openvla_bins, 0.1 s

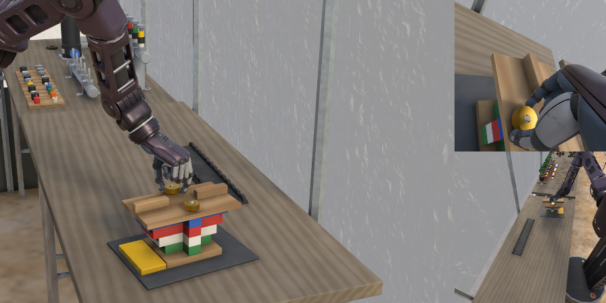R -107 70 1373, -2 93 35, 98 9 -19, 19, tips 12 17 105, 13 61 105, 5 36 61, -8 33 54, -18 33 48. Base. Camera 676, 2 -94 -35

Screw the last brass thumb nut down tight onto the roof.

128 128 128 129 90 114 57 128 128 128 128 128 128 128 128 128 128 128 128 128 128 128 128 128 128
